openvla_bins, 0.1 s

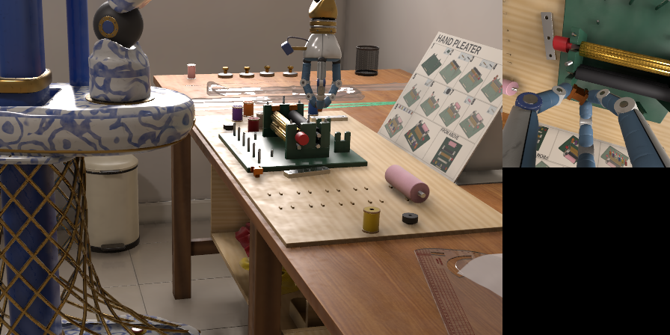R 155 -150 1880, -2 99 12, 8 -12 99, 18, tips 0 -31 149, 9 5 147, -9 5 148. Base. Camera 1338, 2 -96 -29

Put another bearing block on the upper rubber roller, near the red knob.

127 133 126 127 115 122 7 128 128 128 128 128 128 128 128 128 128 128 128
